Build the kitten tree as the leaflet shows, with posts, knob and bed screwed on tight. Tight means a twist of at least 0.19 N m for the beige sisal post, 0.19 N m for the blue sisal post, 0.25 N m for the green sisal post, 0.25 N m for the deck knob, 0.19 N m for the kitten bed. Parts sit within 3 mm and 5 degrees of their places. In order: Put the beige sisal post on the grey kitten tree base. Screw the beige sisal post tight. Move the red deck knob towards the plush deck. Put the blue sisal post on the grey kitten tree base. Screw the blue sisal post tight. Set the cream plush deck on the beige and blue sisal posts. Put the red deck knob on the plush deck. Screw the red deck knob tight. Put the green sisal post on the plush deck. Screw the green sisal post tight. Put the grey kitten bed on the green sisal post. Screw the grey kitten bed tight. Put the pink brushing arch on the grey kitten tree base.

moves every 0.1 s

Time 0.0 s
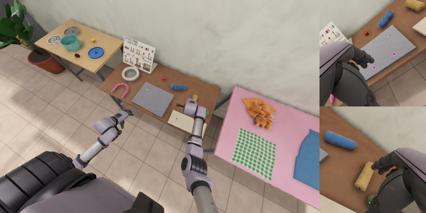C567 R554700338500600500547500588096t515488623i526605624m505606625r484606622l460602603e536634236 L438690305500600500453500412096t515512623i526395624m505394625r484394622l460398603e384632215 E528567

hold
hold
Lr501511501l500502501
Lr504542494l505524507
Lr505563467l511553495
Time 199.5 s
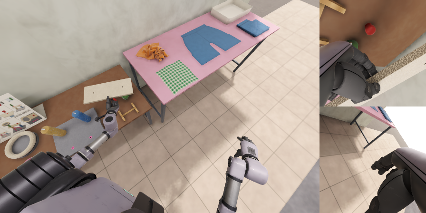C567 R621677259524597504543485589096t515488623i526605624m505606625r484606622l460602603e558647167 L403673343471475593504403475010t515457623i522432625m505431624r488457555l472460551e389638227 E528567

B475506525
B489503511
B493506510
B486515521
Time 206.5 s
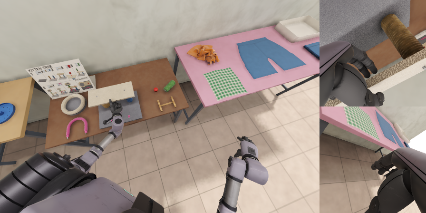C567 R621677259524597505543485589096t515488623i526605624m505606625r484606622l460602603e558647167 L403688344461470587506405470040t515477624i523423625m505421625r489459562l473461555e400644230 E528567

Lm500501501r500500504l500501504
Li500503500r500500503l500501503
Lm500502500l500500502
Li500503500m500503500l500500501
Lm500503500
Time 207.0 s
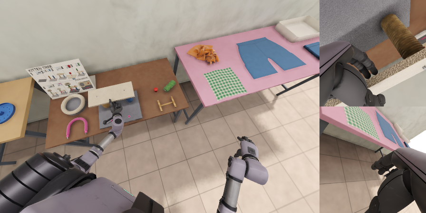C567 R621677259524597505543485589096t515488623i526605624m505606625r484606622l460602603e558647167 L403688344461470587506405470039t515479624i523426625m505424625r489459566l473462559e400644230 E528567

Li500502500m500503500
Lm500503500
L501500500
hold
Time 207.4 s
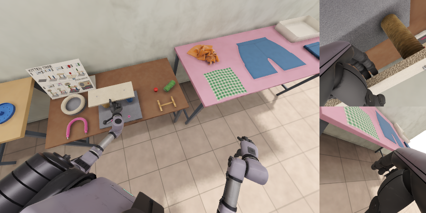C567 R621677259524597505543485589096t515488623i526605624m505606625r484606622l460602603e558647167 L404688344461470587506405470036t515479624i523428625m505427625r489459566l473462559e400644230 E528567

hold
hold
L506500486t500504500i500496500m500496500
L509500473500499498500t500508500i501493500m500493500
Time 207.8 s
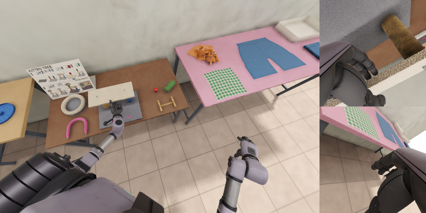C567 R621677259524597505543485589096t515488623i526605624m505606625r484606622l460602603e558647167 L405688340461470587506405470040t515481624i523425625m505425625r489459566l473462559e401644228 E528567

L502502468501494489500t500510500i501490500m500490500
L491502473502489479500t500510500i501491500m500491500
L484503481503487475500t500506500
L482504486503486473500
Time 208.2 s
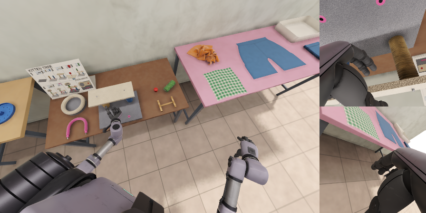C567 R621677259524597505543485589096t515488623i526605624m505606625r484606622l460602603e558647167 L400690329441483579482408466061t515491624i524415625m505415625r489459566l473462559e399642219 E528567

L483506487503485473500
L486507486502484473500
L489508485502484473500
L492509484501484473500
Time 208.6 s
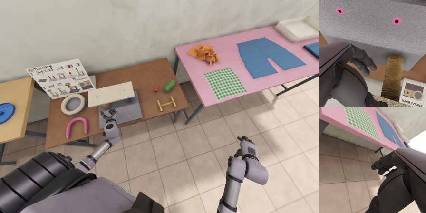C567 R621677259524597505543485589096t515488623i526605624m505606625r484606622l460602603e558647167 L394694323422508562456422456061t515491624i524415625m505415625r489459566l473462559e394639217 E528567

L494509483500483473500
L497509483500484474500
L500508485499486478500
L502507487498487481500
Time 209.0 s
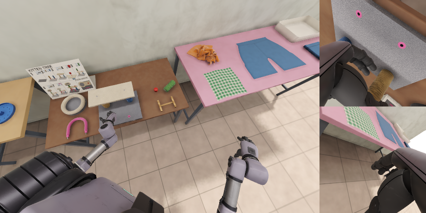C567 R621677259524597505543485589096t515488623i526605624m505606625r484606622l460602603e558647167 L393699315419538544442440445061t515491624i524415625m505415625r489459566l473462559e388635215 E528567

L503505489498489484500
L503504491499491488500
L502502494
L501501498500499498500
